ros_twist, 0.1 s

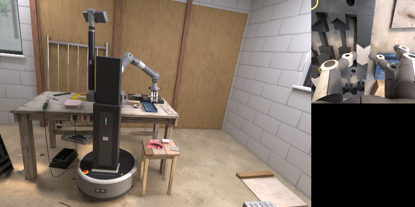R 515 -405 53, -1 1 -100, -99 -16 0, 32, tips 0 -29 175, 30 94 176, 0 26 178, -30 94 176. Base. Camera -1557 -324 600, 96 -6 -28, -3 -99 11

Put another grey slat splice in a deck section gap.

twist: {linear: {x: -0.001, y: 0.004, z: -0.024}, angular: {x: 0.00, y: 0.00, z: 0.00}}
gripper: {position: 0.017}
thumb: {thumb_x: 0.000, thumb_y: 0.000, thumb_z: 0.000}
index: {index_x: 0.000, index_y: 0.000, index_z: 0.000}
middle: {middle_x: 0.000, middle_y: 0.000, middle_z: 0.000}
ring: {ring_x: 0.000, ring_y: 0.000, ring_z: 0.000}
cmd_vel: {linear: {x: 0.000, y: 0.000}, angular: {z: 0.00}}
